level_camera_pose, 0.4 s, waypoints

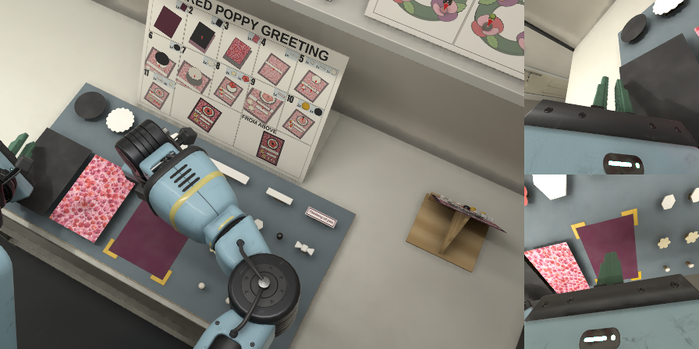R -184 1013 418, 1 100 0, 88 -1 -47, 0. L -484 1036 548, 7 45 89, 43 79 -43, 13. Base. Camera 1107, 0 91 42, 100 0 0
R454753354501600500588499453000 L379759387507545589543579457013 B500500500

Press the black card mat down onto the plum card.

L376758373520533592524590463013
